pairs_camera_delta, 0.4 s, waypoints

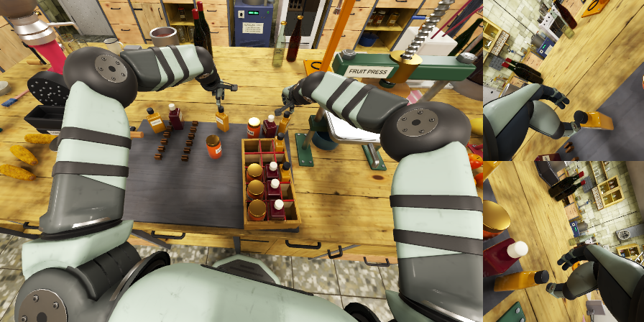R 183 -211 686, 22 35 91, -23 -89 40, 36, tips 13 15 105, 20 63 106, 5 63 105, -9 34 55. L -85 -238 704, 0 56 83, -7 83 -56, 36, tips 13 -15 104, 20 -63 106, 6 -64 105, -8 -34 55. Base. Head 13 56. Camera 620, 0 -56 -83

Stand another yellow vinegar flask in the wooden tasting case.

R: position x=-1 y=+16 z=+23 grip=+1 thumb thumb_x=+0 thumb_y=+0 thumb_z=+0 middle middle_x=+0 middle_y=+0 middle_z=+1 ring ring_x=+0 ring_y=+0 ring_z=+0 | L: position x=+0 y=+0 z=+0 grip=+1 thumb thumb_x=+0 thumb_y=+0 thumb_z=+0 index index_x=+0 index_y=+0 index_z=+0 middle middle_x=+0 middle_y=+1 middle_z=+0 | base forward=+0 left=+0 turn_left=+0.0
